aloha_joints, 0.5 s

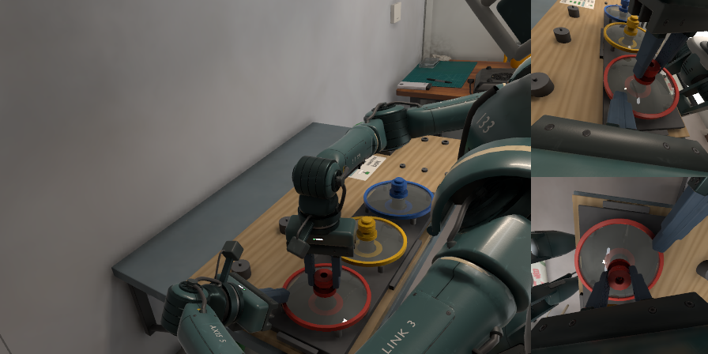R joints 77 -16 -83 81 -104 98 165, 326 174 940, 0 0 -100, 94 34 0, 33. L joints 42 69 -57 97 -47 74 -93, 383 232 922, -17 -84 -52, -98 21 -1, 0. Torso joints 399. Base. Camera 17 674 1478, 56 -68 -48, -81 -58 -12
[0.737, 1.199, -0.988, 1.688, -0.819, 1.288, -1.617, 0.00, 1.339, -0.284, -1.449, 1.405, -1.820, 1.716, 2.882, 0.30, 0.399, 0.000, 0.000, 0.000]

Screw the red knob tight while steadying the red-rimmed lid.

[0.733, 1.192, -1.004, 1.683, -0.851, 1.281, -1.609, 0.00, 1.339, -0.288, -1.451, 1.393, -1.817, 1.720, 2.877, 0.42, 0.398, 0.000, 0.000, 0.000]
